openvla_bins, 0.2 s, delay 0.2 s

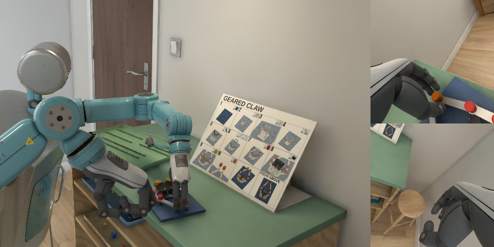R -106 172 660, -4 95 30, 99 1 12, 8, tips 18 30 107, 18 63 108, 6 43 74. L -22 223 1050, -5 95 30, -22 -30 93, 24, tips 15 -27 124, 24 -65 125, 7 -67 126. Base. Camera 574, 5 -95 -30

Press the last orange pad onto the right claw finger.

128 128 128 128 128 128 21 128 128 128 128 128 128 128 128 128 128 112 123 128 128 128 66 128 128 128 128 128 128 128 128 128 128 128 128
